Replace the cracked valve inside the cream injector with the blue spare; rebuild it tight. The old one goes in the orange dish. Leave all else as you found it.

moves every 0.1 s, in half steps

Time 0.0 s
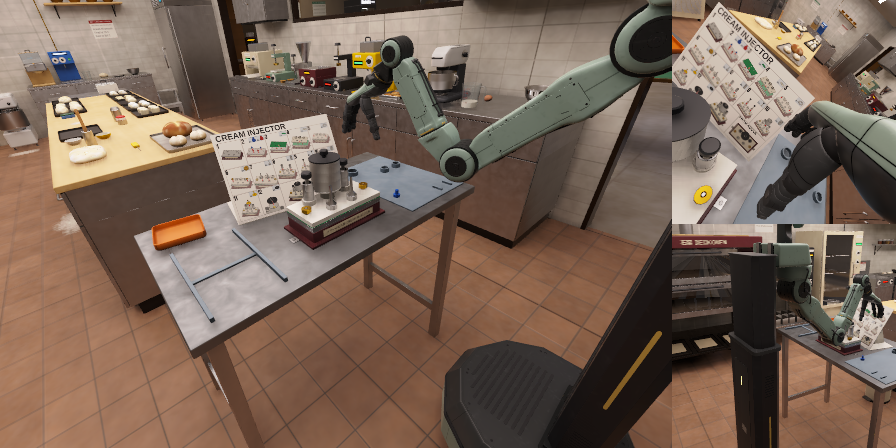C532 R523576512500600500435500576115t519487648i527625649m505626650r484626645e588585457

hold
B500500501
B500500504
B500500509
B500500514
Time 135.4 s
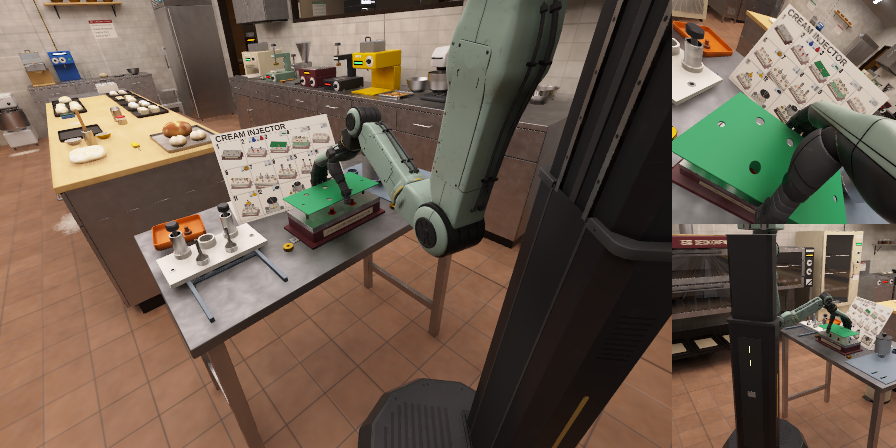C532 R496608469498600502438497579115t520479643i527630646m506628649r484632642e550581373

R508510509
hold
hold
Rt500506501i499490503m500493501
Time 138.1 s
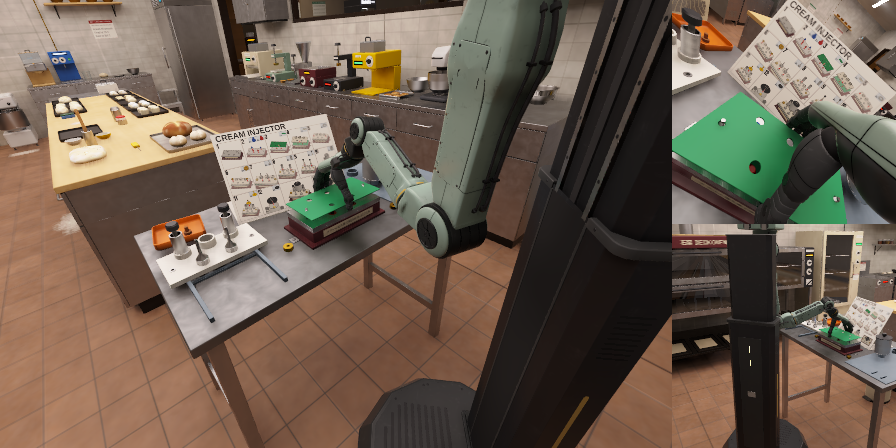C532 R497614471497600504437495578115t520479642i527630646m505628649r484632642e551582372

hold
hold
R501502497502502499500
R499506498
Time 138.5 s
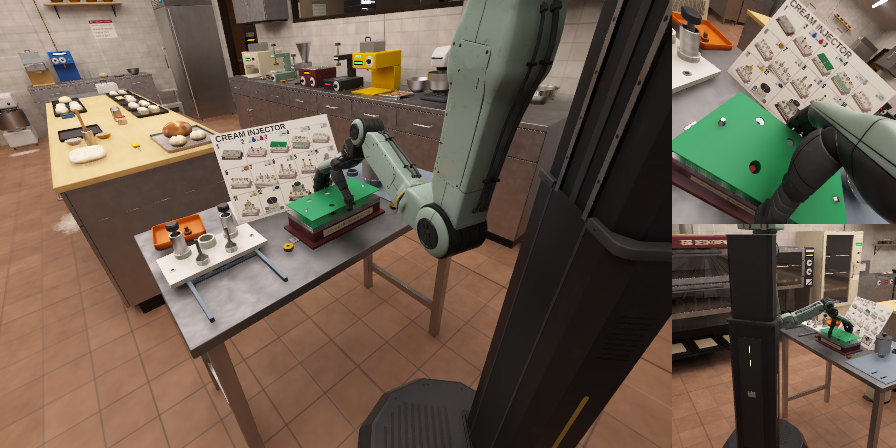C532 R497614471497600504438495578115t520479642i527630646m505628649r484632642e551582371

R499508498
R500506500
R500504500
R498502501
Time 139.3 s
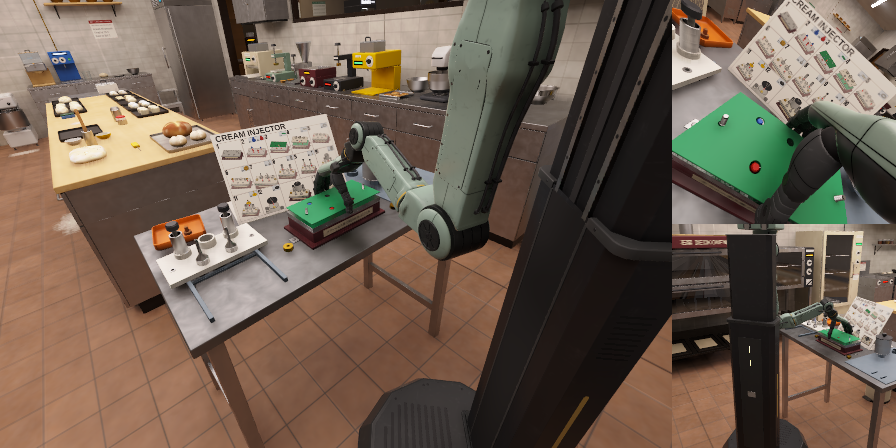C532 R497616471497600504438495578115t520480642i527630646m505628649r484632642e552582370

R500502500
R500502500
hold
hold
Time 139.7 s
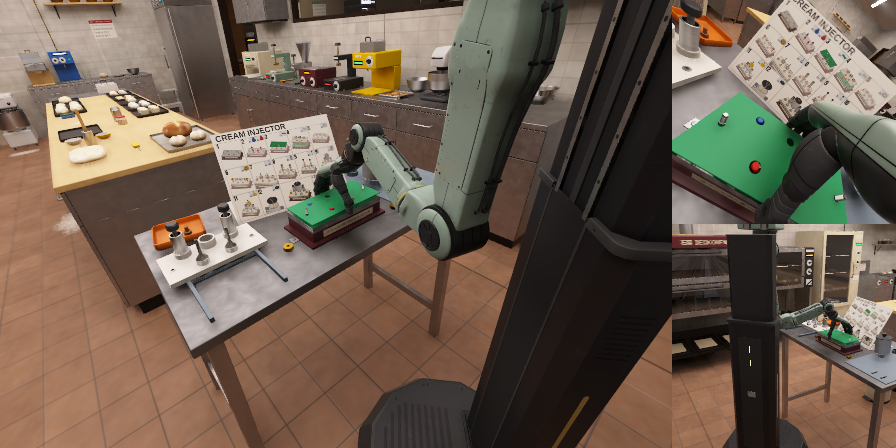C532 R497617471497600504438495578115t520480642i527630646m505628649r484632642e552582370

hold
R499502498t499503501i500495502m500496501
R499504498t501500500i500499500m500500501
R500504500t500499500i500501500m500501500r500501500
R500506500t500499499i500501499m500500499r500501499
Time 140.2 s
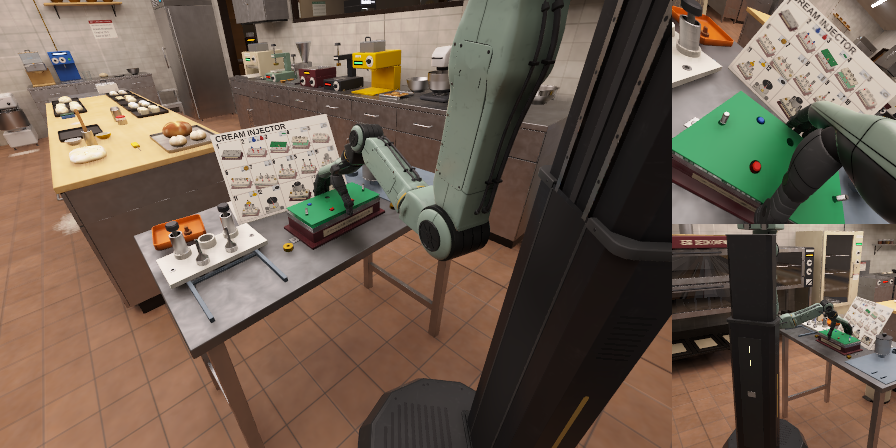C532 R497618471497600504438495578115t520478642i527632646m505630650r484632642e552582370

R500506500t499499499m500500498r500502499
R500504500i500501499m500501499r500502498
Rt505495497i500505497m500505497r500505496
R500502500t500490494i500509494m500512491r500509494
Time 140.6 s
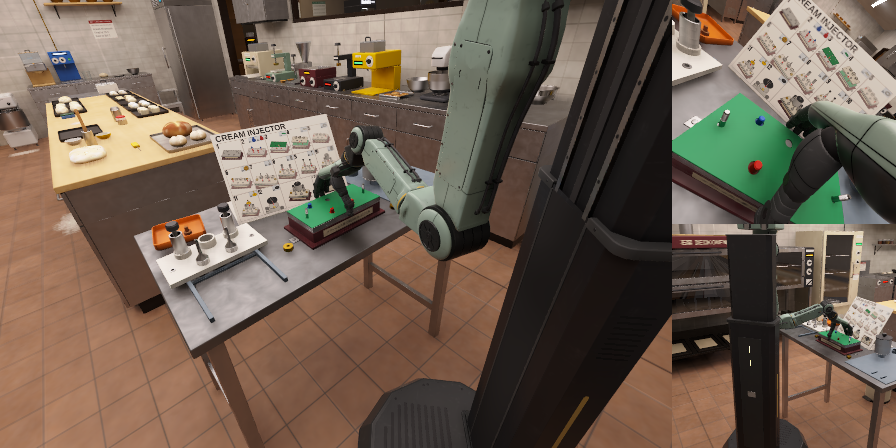C532 R497619471497600504438495578115t521476641i527633644m505632648r484635639e552582370

Rt500492495r500507496
Rt497496498
R500496500t498499500m500501499
R500482500t500502501
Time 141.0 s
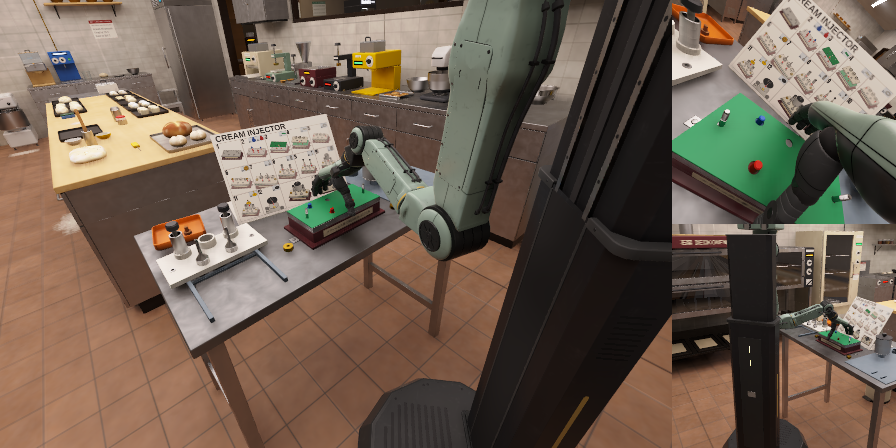C532 R497619471497600504438495578115t520469637i528641639m505642639r484642635e552582370

R499466498
R495452496
R487446493
R465448483
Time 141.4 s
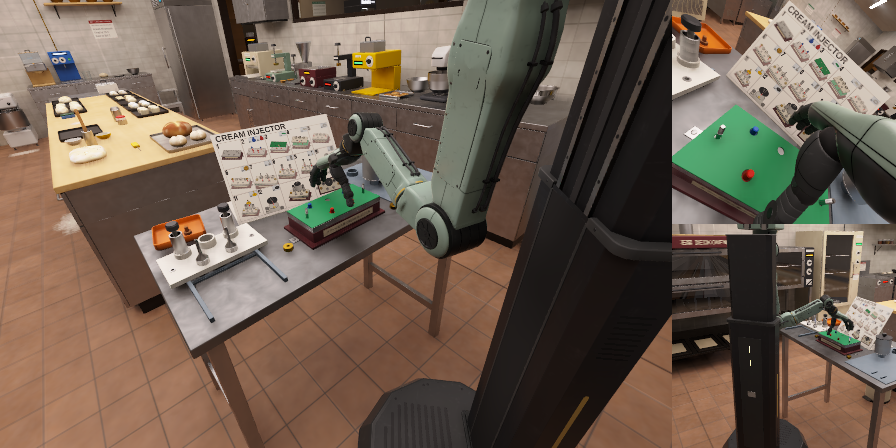C532 R495609471497600505438494578115t520471638i528641639m505642640r484642635e551581372

R440456472
R421472462
R408486455
R404492451
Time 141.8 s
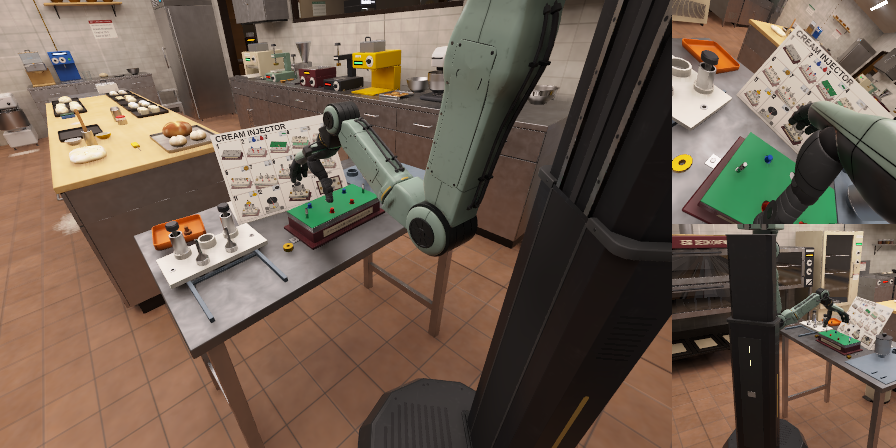C532 R479603463497600505438495578115t520471638i528641639m505642640r484642635e547581374

R402492452
R403490454498500501500
R404490453
R404490453
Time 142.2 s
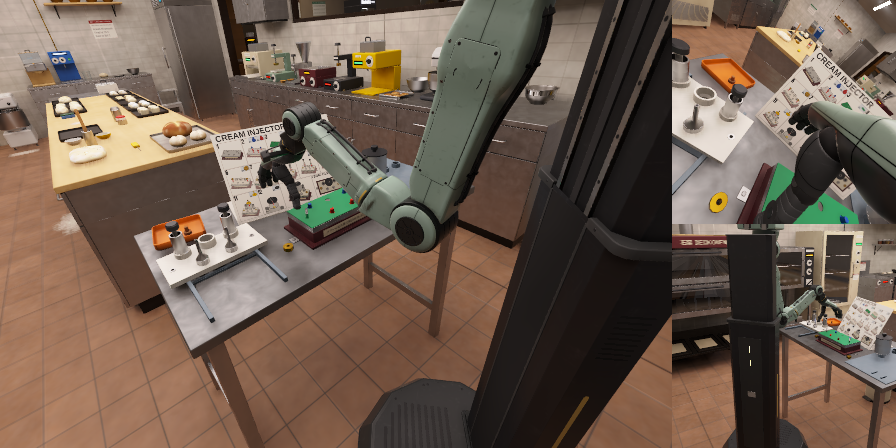C532 R457601453498600504438496579115t520471638i528641639m505642640r484642635e539580377

R404492453
R404492453
R404490453
R403490454499500498500
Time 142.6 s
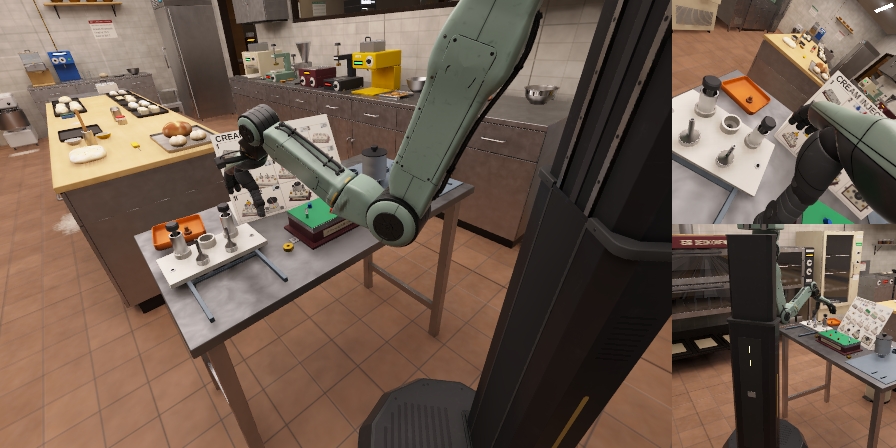C532 R436599442498600504438496579115t520471638i528641639m505642640r484642635e527577379

R404490453
R411492456
R423494461
R439494470499498503500
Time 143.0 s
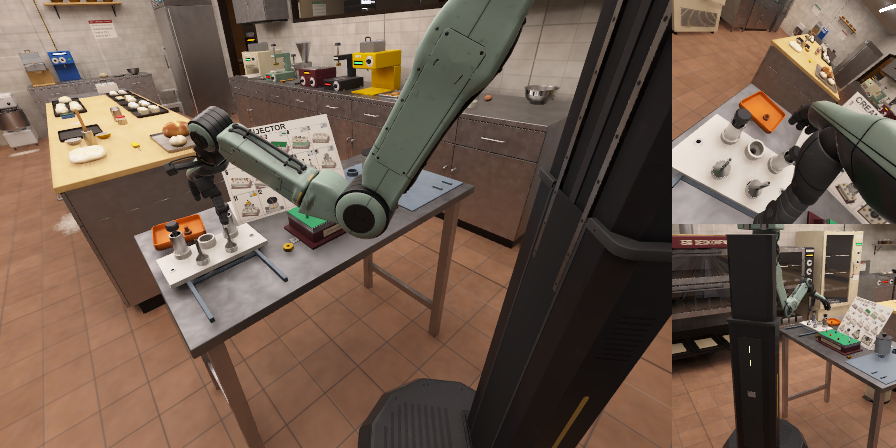C532 R416597433499600503439497579115t520471638i528641639m505642640r484642635e513572379

R455494477
R477496488
R494498497
hold
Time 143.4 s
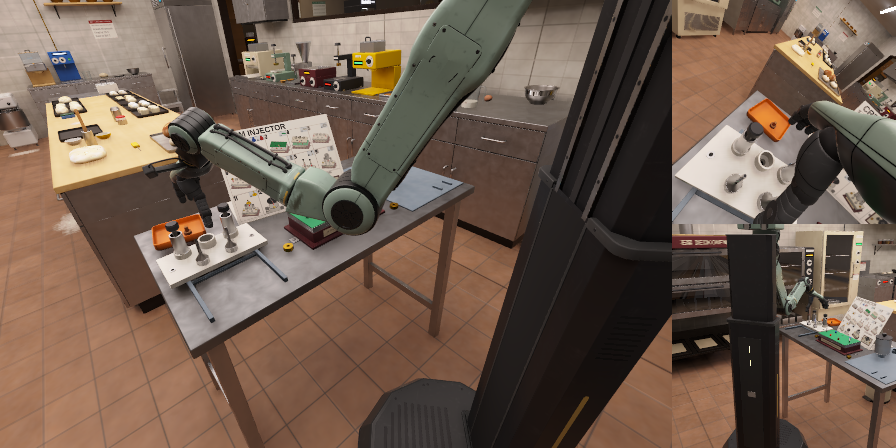C532 R410597430499600503438497578115t520471638i528641639m505642640r484642635e509570379

hold
R500500500
R500502500
R500518500
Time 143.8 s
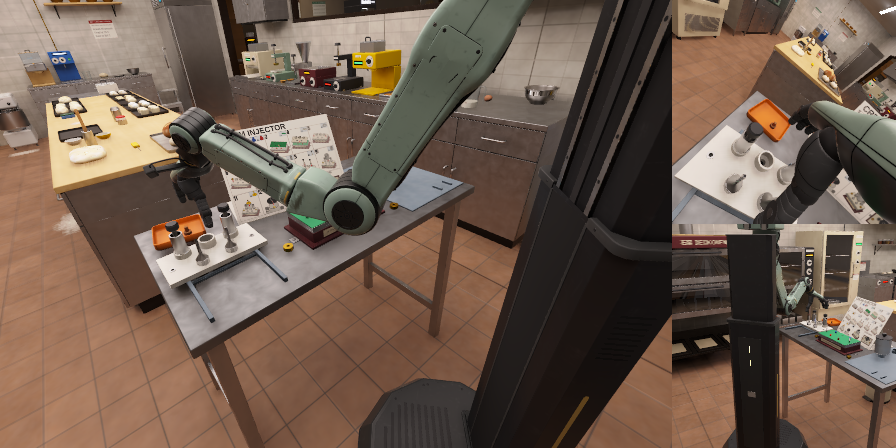C532 R410597430498600503438496578115t520471638i528641639m505642640r484642635e509570379

R500538500
R499558498498500501500
R497570499
R500578500
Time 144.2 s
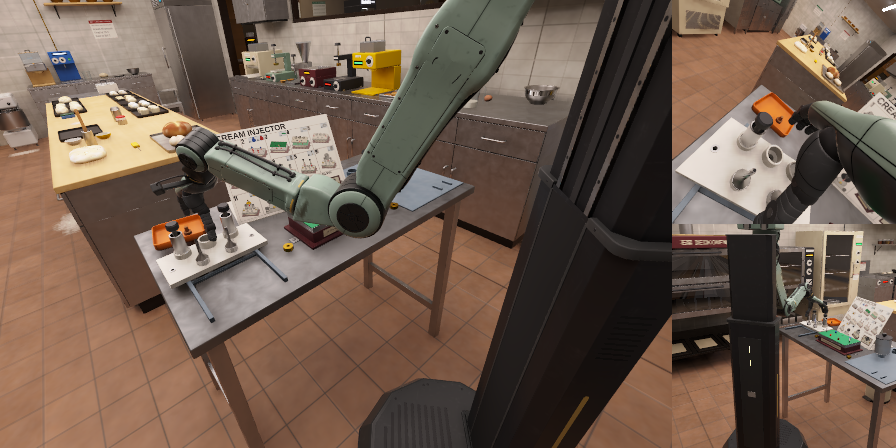C532 R410608430498600502438497578115t520471638i528641639m505642640r484642635e512571378

R500578500
R500568500
R502556499
R502546499
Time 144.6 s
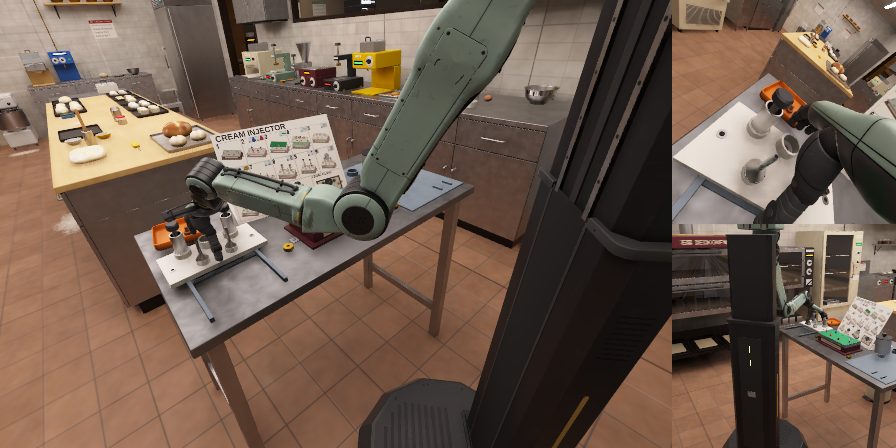C532 R410624430498600502438497578115t520471638i528641639m505642640r484642635e514572378

R500536500
R500526500
R500518500
R502510499
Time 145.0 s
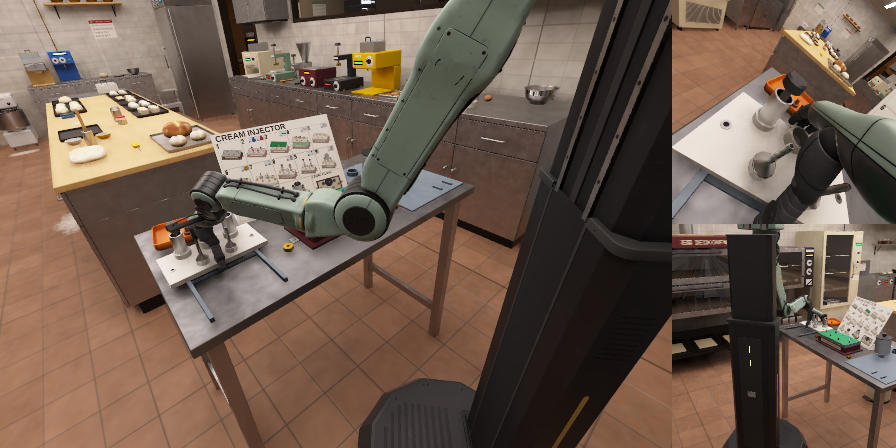C532 R410630430498600502438497578115t520471638i528641639m505642640r484642635e514572378

hold
hold
hold
Rt500502501i500498501m500498501r500498501
Rt500505503i500495504m500495504r500495504
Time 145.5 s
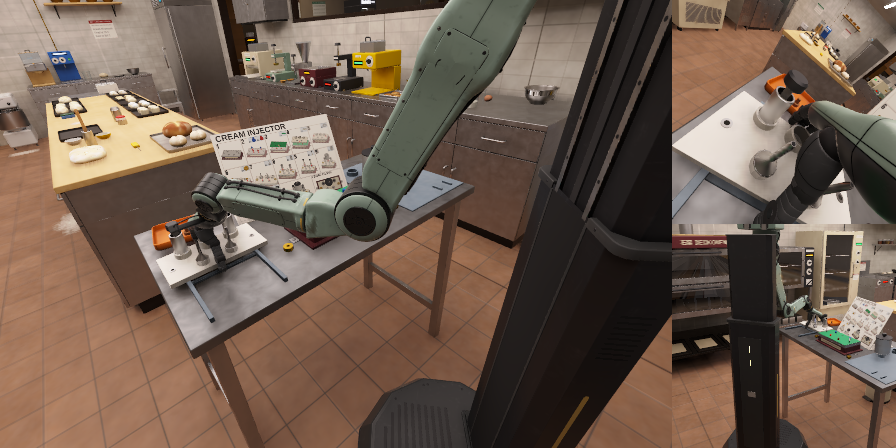C532 R410630430498600502438497578115t520472638i527640640m505641640r484641636e514572378

hold
Ri500495503m500495503r500495503
Ri500493504m500494503r500494503
Rt500502501m500495503r500495503
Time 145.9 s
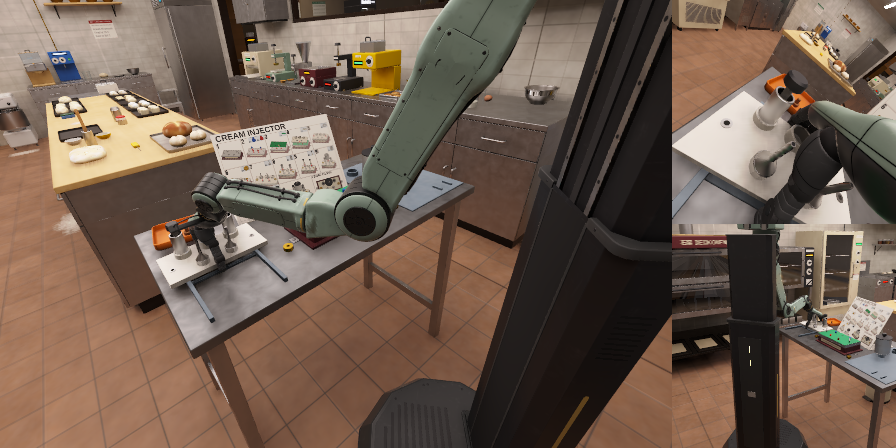C532 R410630430498600503438497578115t520476641i527634644m505634645r484634641e514572378

Rt500502502i499500500m500496503r500496503
Rt500503502i500501499m500501500r500496503
Rt500504503m500502499r500501500
Rt500505503r500500499
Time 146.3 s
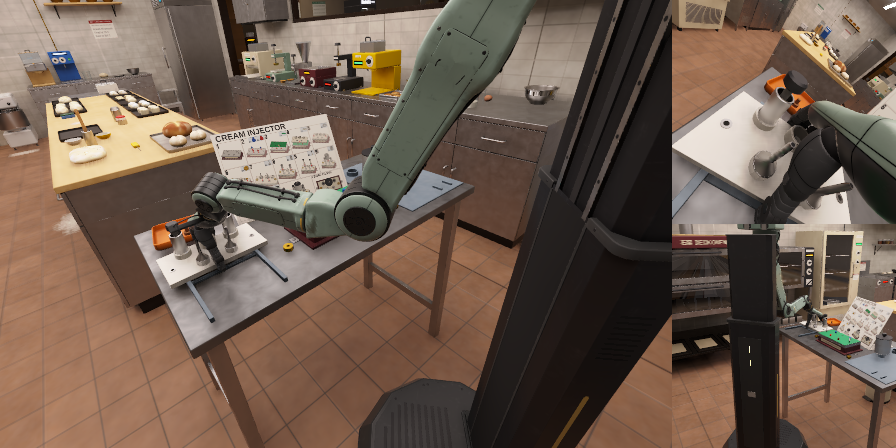C532 R410630430498600503438497578115t520479644i527635644m505634645r484634642e514572378

Rt500506502i500495502m500496501r500496501
Rt500520504i500487504m500491502r500494502
Rt500534505i499478506m500487502r500493502
Rt500538505i499477506m500486502r500492502
hold
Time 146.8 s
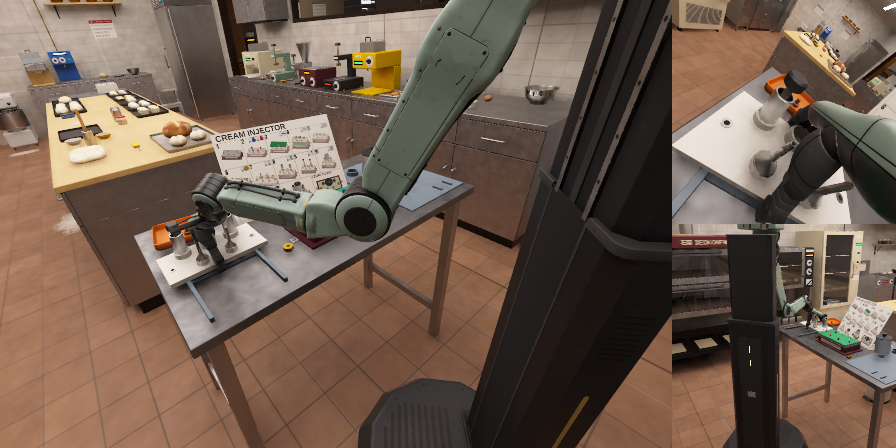C532 R410630430498600503438496578115t520483644i527633644m505632646r483632642e514573377

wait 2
R500498500
R500494500
R500490500
R500484500
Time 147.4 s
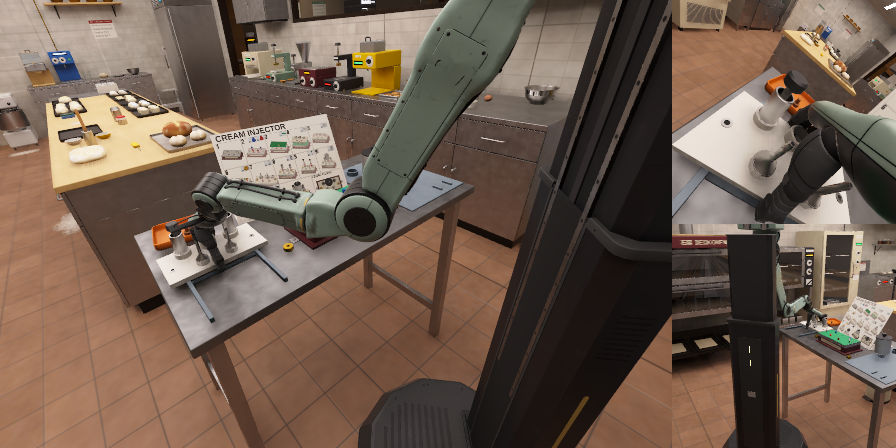C532 R410630430498600502438497578115t521483645i527633644m505632646r483632642e514573377

R498474501
R498466501
R498462501t497536504i500477506r501492502
R500462500
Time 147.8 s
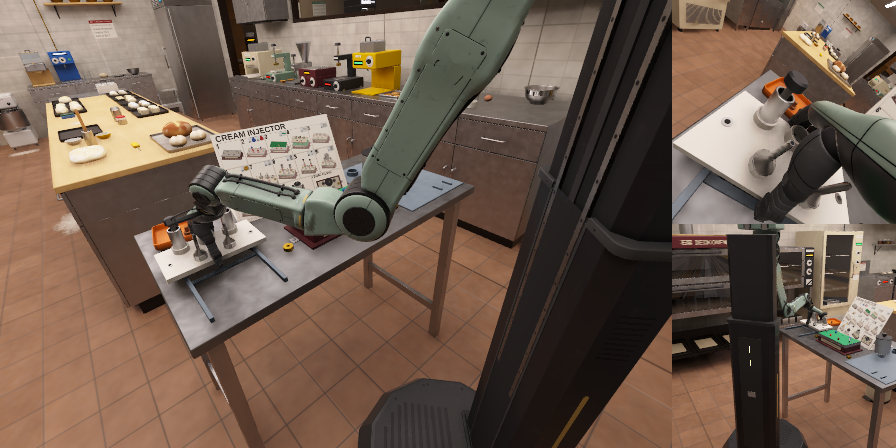C532 R410626430498600502438497578115t522483645i527633644m505633646r483632642e514573378

R500472500
Rt496535504
hold
hold
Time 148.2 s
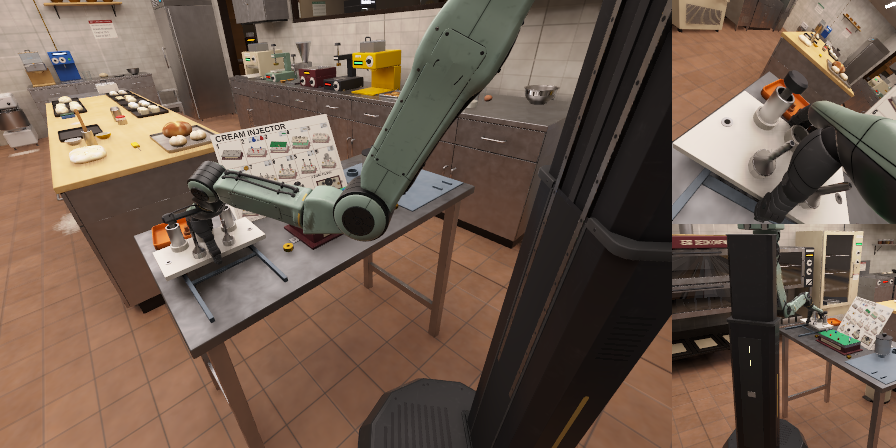C532 R410624430498600502438497578115t521483645i527633644m505633646r483632642e514572378

Rt495535504r501491503
hold
R502488499
R502486499503500501500t495535504i501477506r502489503
hold
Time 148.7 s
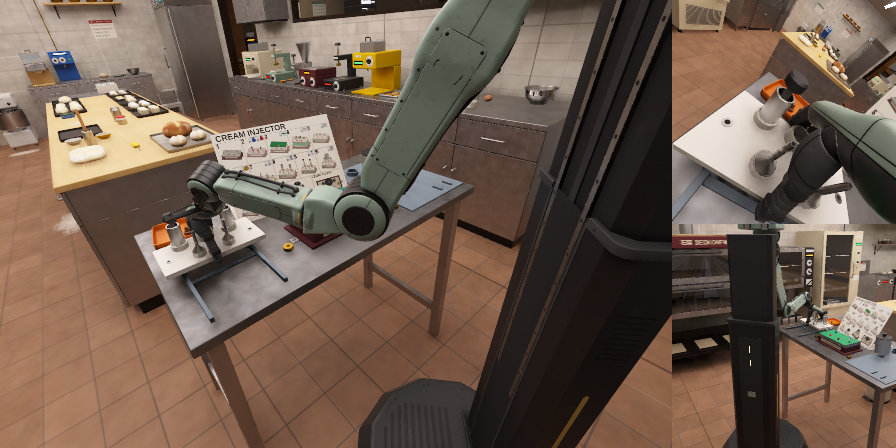C532 R410624430498600502438497578115t521483645i527633644m505633646r483632643e514572378

hold
hold
R503484498
R503476498
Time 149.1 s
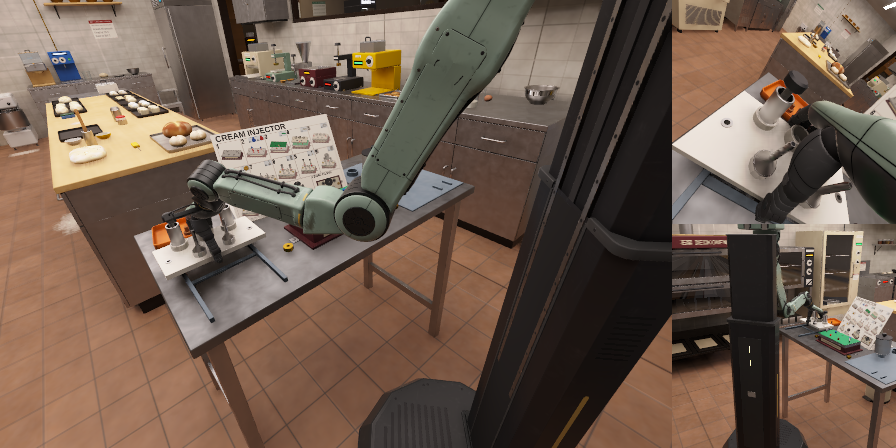C532 R410623430498600502438497578115t520483645i528633644m505633646r484632642e514572378

R502468499t495534504
R503464501
R505458502
R511454503
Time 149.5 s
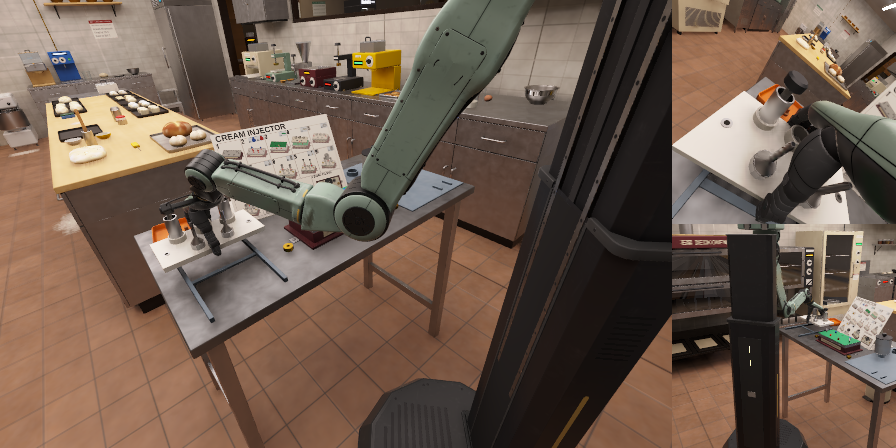C532 R410616430498600502438497578115t520483645i528633644m505633646r484632642e514572378

R517448506
R526446509
R537444516
R549450523
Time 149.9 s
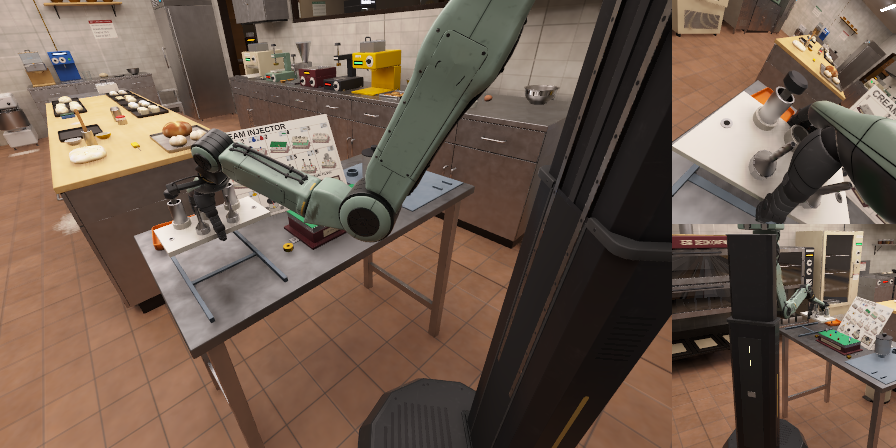C532 R415608432498600503438496578115t519483645i528633644m506633646r484632642e517573378

R562460529t496534504r500488503
R572472533
R577482535
R577490535
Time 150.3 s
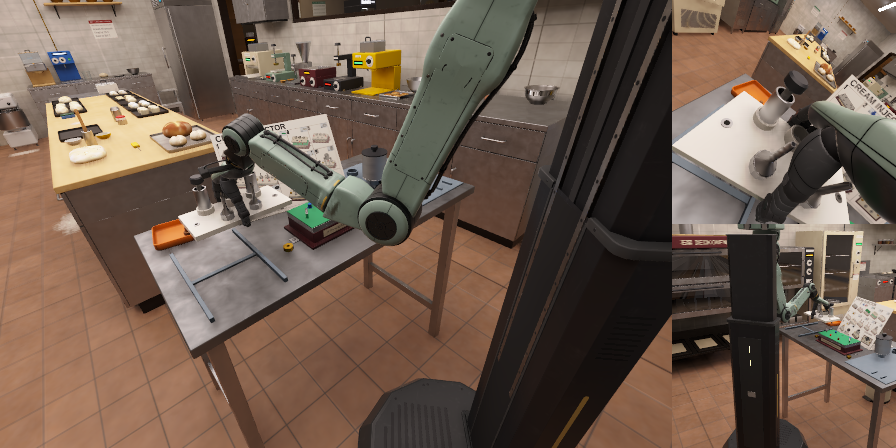C532 R432603440497600502438496578115t519483645i528633644m505633646r484632643e525576378

R577492535
R577490535
R577490535503500498500
R577492535
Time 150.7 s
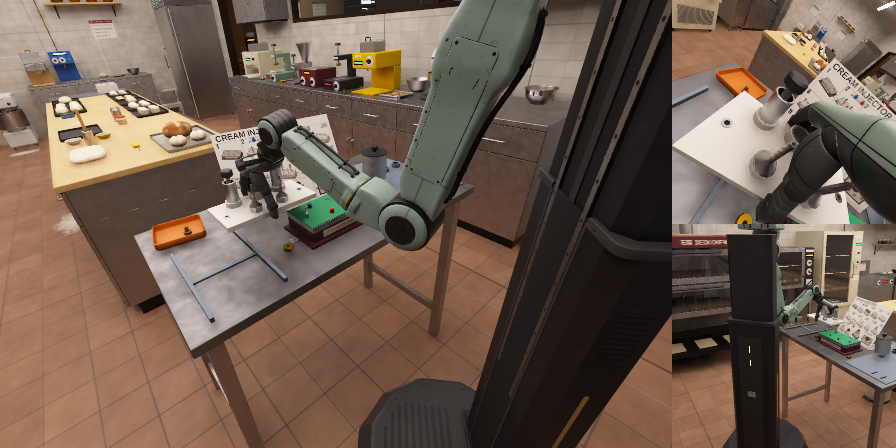C532 R449603448498600503438496578115t519483645i528633644m505633646r484632643e535579377

R577492535
R576492533t496533504i499477506m501487502r501487504
R576492533
R577490535
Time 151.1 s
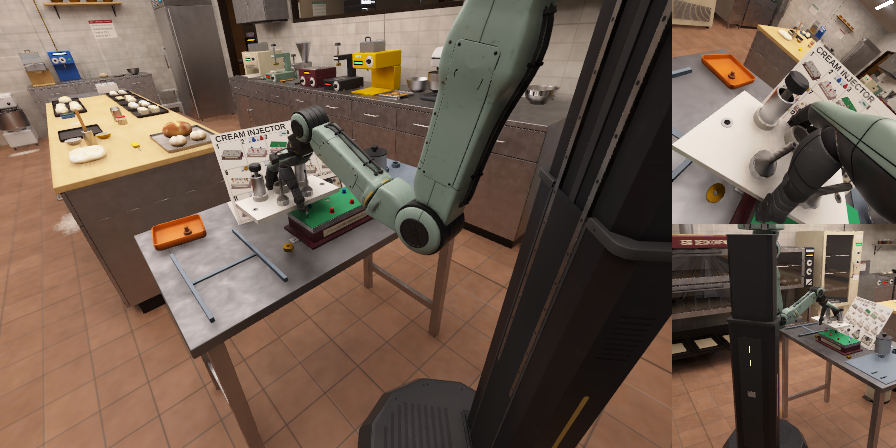C532 R466603456498600503438496578115t520483645i527633644m506632646r484632643e543581375

R575490536
R574492534r501486504
R571492531
R565490530
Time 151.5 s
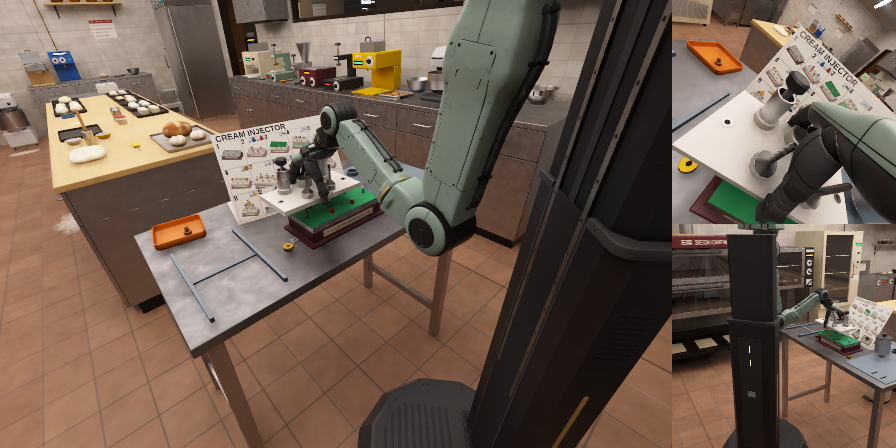C532 R482603463498600503438496578115t520483645i527633644m506632646r484632643e547581374

R558490525t496532504i500477506r501485504
R551492522
R545492518
R537494516
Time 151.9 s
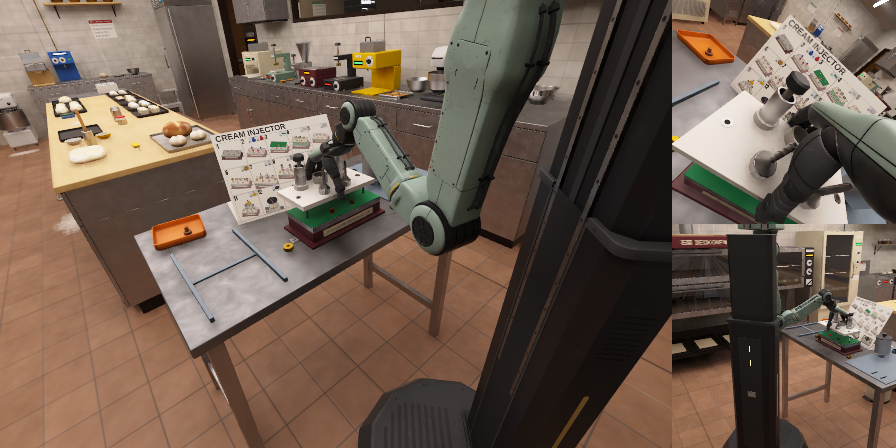C532 R493603468498600503438496578115t520483645i527633645m506632647r484632644e549581374

R527498512
R520504507
R511508503
R504506500
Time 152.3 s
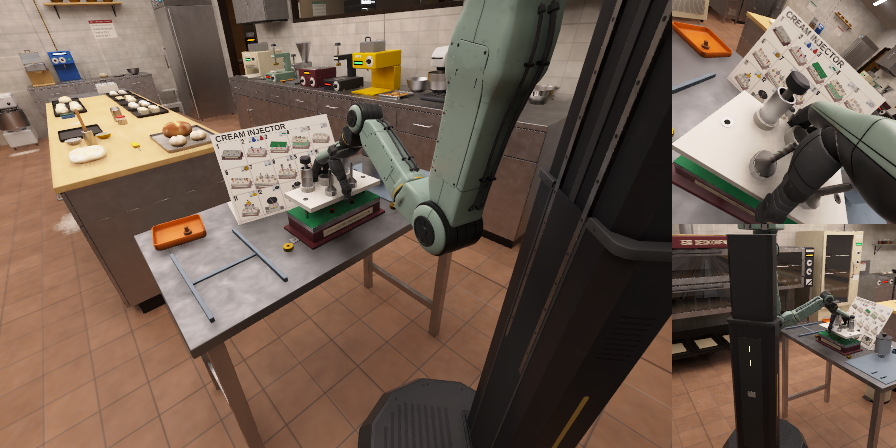C532 R496606470498600503438496578115t520483645i527633645m506632647r484632644e550581373

hold
R501492497502500499500
hold
hold
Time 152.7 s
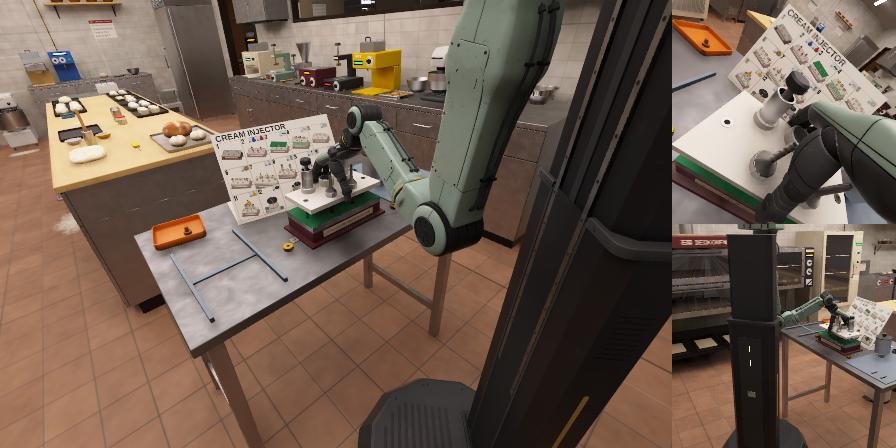C532 R497607470499600503438497578115t520483645i527633645m506632647r484632644e550581373

R500492500503500498500
R499496498505502497500
R499498498
R499496498
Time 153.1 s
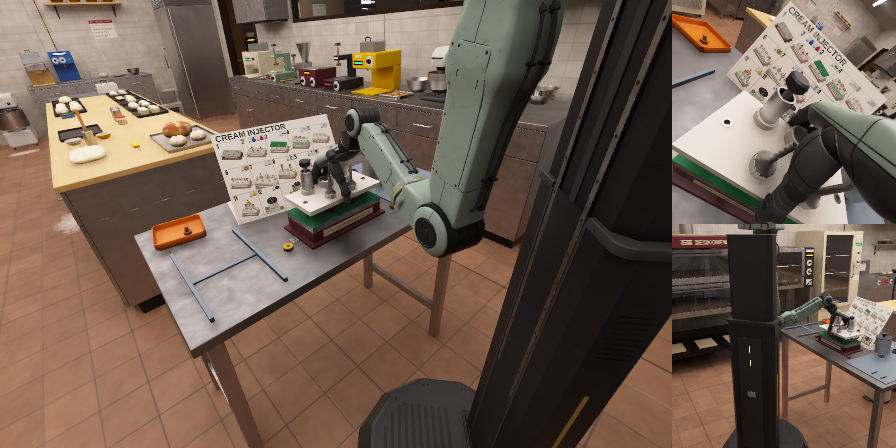C532 R496608470500600505438496579115t520483645i527633645m506632647r484632644e551581372

hold
hold
hold
R501494497503500501500
R501496497
